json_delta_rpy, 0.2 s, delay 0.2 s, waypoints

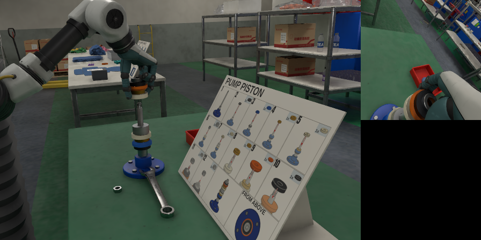R 486 -283 1029, -2 1 -100, 86 51 -1, 47, tips 16 15 124, 25 76 125, 7 77 125, -10 43 56, -22 42 51. Base. Camera 241 -1144 1209, 38 88 -29, 91 -40 -4

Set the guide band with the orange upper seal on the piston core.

{"arm": {"position": {"x": -0.5, "y": -7.2, "z": -4.6}, "rotation": {"roll": 0.0, "pitch": -0.1, "yaw": -0.2}, "grip": 0.33, "thumb": {"thumb_x": 0.9, "thumb_y": 26.0, "thumb_z": -5.4}, "index": {"index_x": -1.8, "index_y": -14.0, "index_z": -2.9}, "middle": {"middle_x": -0.4, "middle_y": -12.8, "middle_z": -3.9}, "ring": {"ring_x": -0.3, "ring_y": -0.6, "ring_z": -0.5}, "little": {"little_x": 0.6, "little_y": -0.4, "little_z": 0.0}}, "base": {"forward": 0.0, "left": -0.8, "turn_left": 0.0}}
